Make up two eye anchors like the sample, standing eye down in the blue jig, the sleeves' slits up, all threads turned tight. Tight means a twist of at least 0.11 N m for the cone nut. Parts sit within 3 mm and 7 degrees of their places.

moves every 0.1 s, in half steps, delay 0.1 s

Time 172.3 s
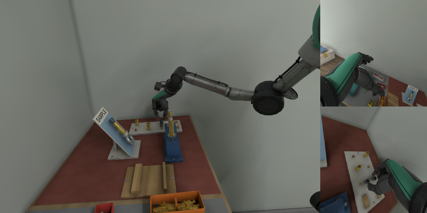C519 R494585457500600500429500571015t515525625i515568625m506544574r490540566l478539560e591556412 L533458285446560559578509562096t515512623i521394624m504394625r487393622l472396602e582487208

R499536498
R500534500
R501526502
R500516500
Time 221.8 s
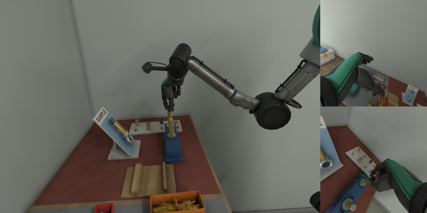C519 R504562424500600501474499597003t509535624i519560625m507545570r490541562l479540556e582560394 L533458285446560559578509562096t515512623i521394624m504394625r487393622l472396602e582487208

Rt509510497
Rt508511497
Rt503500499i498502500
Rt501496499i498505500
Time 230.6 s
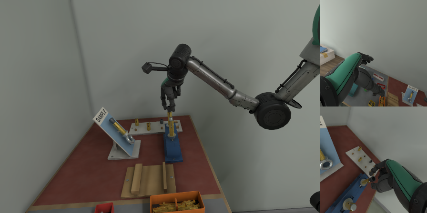C519 R504562424500600501475499597003t502535624i528561626m507545570r490541562l479540556e582560393 L533458285446560559578509562096t515512623i521394624m504394625r487393622l472396602e582487208

Rt506510499i496491498
Rt508510498i494490497
Rt508506499i496494498
Rt509505499
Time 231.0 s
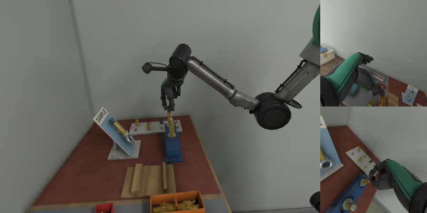C519 R504562424500600501474499597000t504539624i525557625m507545570r490541562l479540556e582560393 L533458285446560559578509562096t515512623i521394624m504394625r487393622l472396602e582487208

Ri497494498
Rt510506498i496494497
Ri495494497
Rt510508497i495493497
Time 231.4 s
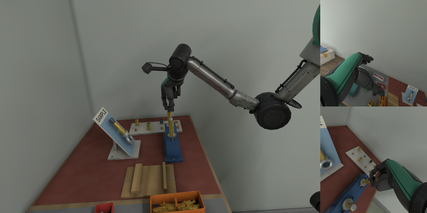C519 R504562424500600501474499597002t508535624i521559625m507545570r490541562l479540556e582560393 L533458285446560559578509562096t515512623i521394624m504394625r487393622l472396602e582487208

Rt510509497i496492497
hold
Rt507511497
Rt503500499i499502500
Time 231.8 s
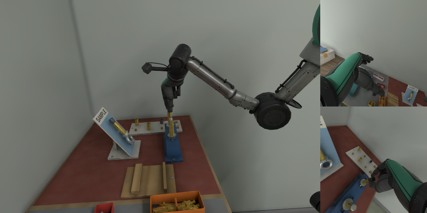C519 R504562424500600501474499597004t515533625i516561625m507545570r490541562l479540556e582560394 L533458285446560559578509562096t515512623i521394624m504394625r487393622l472396602e582487208

Rt502497499i499505500
R500500500t501496500i499505500
Rt496497500i503503500
Rt490500500i508499500
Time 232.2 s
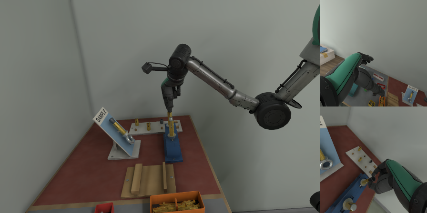C519 R504562424500600501474499597010t515530624i516566625m507545570r490541562l479540556e582560393 L533458285446560559578509562096t515512623i521394624m504394625r487393622l472396602e582487208

Rt487505500i512495500
Rt489506500i510494500
Rt496508500i504493500
Rt503509499i497492498
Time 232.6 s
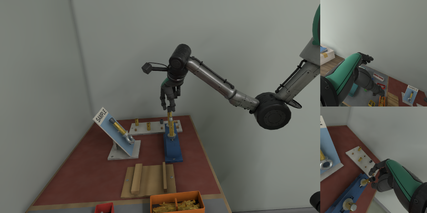C519 R504563424500600501475499597002t502536624i529560626m507545570r490541562l479540556e582560393 L533458285446560559578509562096t515512623i521394624m504394625r487393622l472396602e582487208

Rt508510498i494490497
Rt509506499
Ri497494498
Rt509505499i497494498
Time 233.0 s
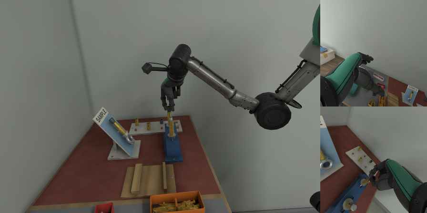C519 R504563424500600501474499597000t505538624i525557625m507545570r490541562l479540556e582560393 L533458285446560559578509562096t515512623i521394624m504394625r487393622l472396602e582487208

Ri496494498
Rt509507498i495494497
Rt510508497i495494497
Rt511509497i496493497
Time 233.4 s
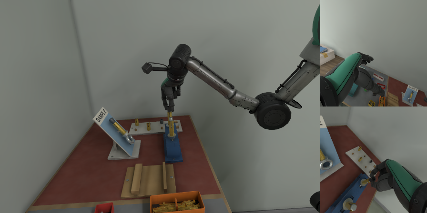C519 R504563424500600501474499597002t508535624i520560625m507545570r490541562l479540556e582560393 L533458285446560559578509562096t515512623i521394624m504394625r487393622l472396602e582487208

Ri497492497
Rt508510497
Rt503500499i498501500
Rt501497499i499503500
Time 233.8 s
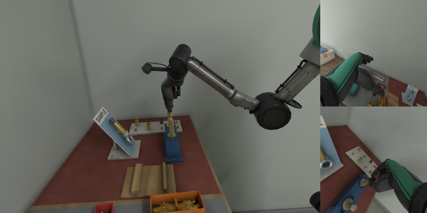C519 R504563424500600501474499597005t516533624i516562625m507545570r490541562l479540556e582560393 L533458285446560559578509562096t515512623i521394624m504394625r487393622l472396602e582487208

Rt501496499i499505500
Rt498497500i501503500
Rt493499500i507501500
Rt487503500i511497500
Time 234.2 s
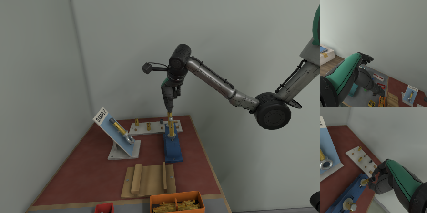C519 R504562424500600501474499597011t513530624i518566625m507545570r490541562l479540556e582560393 L533458285446560559578509562096t515512623i521394624m504394625r487393622l472396602e582487208

Rt487506500i511494500
Rt493507500i506494500
Rt501509500i500492499
Rt507510499i496490498
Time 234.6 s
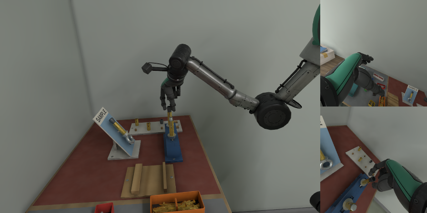C519 R504562424500600501475499597000t502537624i528558625m507545570r490541562l479540556e582560393 L533458285446560559578509562096t515512623i521394624m504394625r487393622l472396602e582487208

Rt508510498i495490497
Rt508506499i496494498
Rt508505499
Rt509505499i496495498
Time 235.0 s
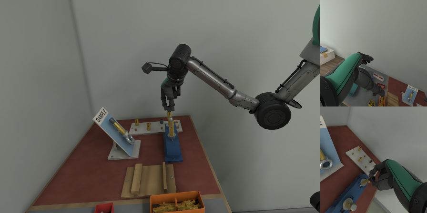C519 R504562424500600501475499597000t505538624i525557625m507545570r490541562l479540556e582560393 L533458285446560559578509562096t515512623i521394624m504394625r487393622l472396602e582487208

Rt510506498i496495497
Rt510507498i495494497
Rt511508497i496493497
Rt510509497i496492497
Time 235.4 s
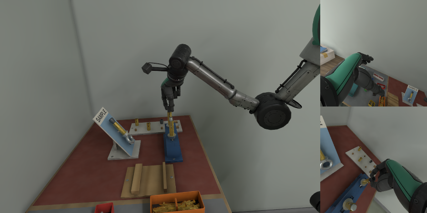C519 R504563424500600501474499597003t509535624i519560625m507545570r490541562l479540556e582560393 L533458285446560559578509562096t515512623i521394624m504394625r487393622l472396602e582487208

hold
Rt507511497
Rt502499499i499502500
Rt501496499i499505500
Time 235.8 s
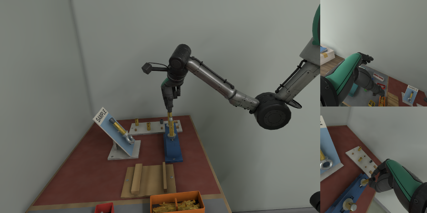C519 R504563424500600501474499597005t516533624i516562625m507545570r490541562l479540556e582560393 L533458285446560559578509562096t515512623i521394624m504394625r487393622l472396602e582487208

R502500499t499496500
Rt495498500i504503500
Rt489501500i509499500
Rt487505500i512495500
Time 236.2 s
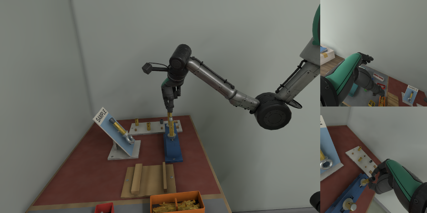C519 R504563424500600501475499597010t511530624i520566625m507545570r490541562l479540556e583560393 L533458285446560559578509562096t515512623i521394624m504394625r487393622l472396602e582487208

Rt491507500i509493500
Rt498508500i503493499
Rt505509499i497491498
Rt508510499i495490498
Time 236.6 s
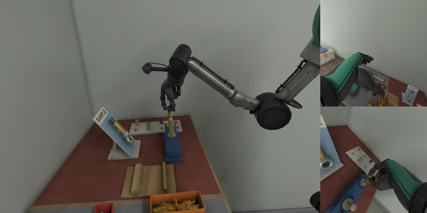C519 R504563424500600501475499597000t504538624i527557625m507545570r490541562l479540556e583560393 L533458285446560559578509562096t515512623i521394624m504394625r487393622l472396602e582487208

Rt508506499i495494498
Rt508505499
Rt509506499
Rt509506498i496494497
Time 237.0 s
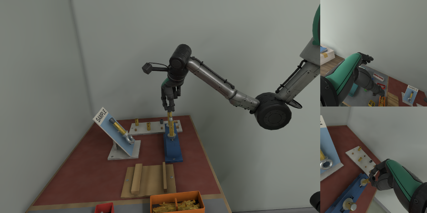C519 R504563424500600501474499597000t506537624i524558625m507545570r490541562l479540556e583560393 L533458285446560559578509562096t515512623i521394624m504394625r487393622l472396602e582487208

Rt510507497i496494497
Rt510508497i495493497
Rt510509497i496492497
Rt509510497i497491497
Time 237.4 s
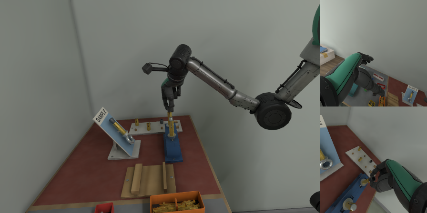C519 R504563424500600501474499597004t511534624i518561625m507545570r490541562l479540556e583560393 L533458285446560559578509562096t515512623i521394624m504394625r487393622l472396602e582487208

hold
Rt503509497i500492498
Rt502503498i500498499
Rt501497499i499504500
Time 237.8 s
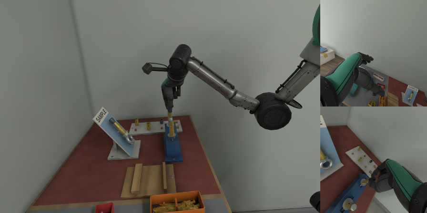C519 R504563424500600501474499597005t515534624i516562625m507545570r490541562l479540556e583560393 L533458285446560559578509562096t515512623i521394624m504394625r487393622l472396602e582487208

Rt501496500i499505500
hold
Rt499498500
hold
hold
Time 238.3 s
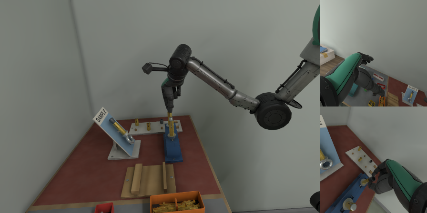C519 R504563424500600501475499597011t516530624i515566625m507545570r490541562l479540556e583560393 L533458285446560559578509562096t515512623i521394624m504394625r487393622l472396602e582487208

Rm500500501
Rt500499501i500499500m500499504r500500502l500500502
Rl500499503
Rt500501500i500497500r500499503l500499503
Rt499505500i500495500
Ri500495500
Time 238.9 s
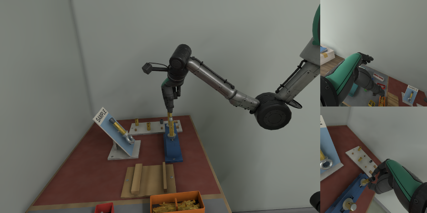C519 R504563424500600501475499597010t515529624i515565625m507544574r490540565l478539559e583560393 L533458285446560559578509562096t515512623i521394624m504394625r487393622l472396602e582487208

Rt500504500i501495500
Rt500501499i500498499
R500500500t501505498i501494498m500500499r500500499l500500499
Rt501509497i501491497m500500497r500500497l501500497
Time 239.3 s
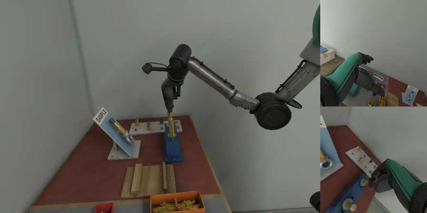C519 R504563424500600501475499597006t515532624i515562626m507544574r490540566l478539560e583560393 L533458285446560559578509562096t515512623i521394624m504394625r487393622l472396602e582487208

hold
Rm500500497r500500497l501501497
Rm500500497r500500497l501501497
Rm500500497
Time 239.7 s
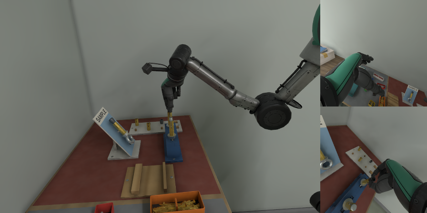C519 R504563424500600501475499597005t515533624i515561625m507544570r490540562l479540555e583560393 L533458285446560559578509562096t515512623i521394624m504394625r487393622l472396602e582487208

Rm500500497r500500497l500500498
hold
Rm500500497r500501497l500500498
hold
Rm500500497l500501498
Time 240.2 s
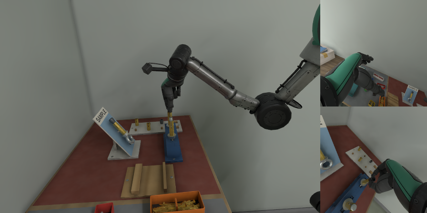C519 R504563424500600501474499597005t515533624i515561625m507544566r490541558l479540552e583560393 L533458285446560559578509562096t515512623i521394624m504394625r487393622l472396602e582487208

hold
Rm500501498r500501499l500501499
hold
hold
Rr499501499l500501500
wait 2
R502500501
hold
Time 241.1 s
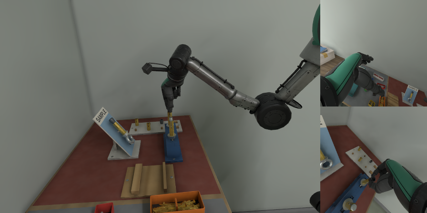C519 R504563424500600501474499597005t515533624i515561625m507545563r490542556l478542551e583560393 L533458285446560559578509562096t515512623i521394624m504394625r487393622l472396602e582487208

hold
hold
Rt501504499i501496499m500500501r500500501l500500501
Rt500496500i500504500m500500502r500499502
Rt498495500i501505500m500500503r500499502l500499502
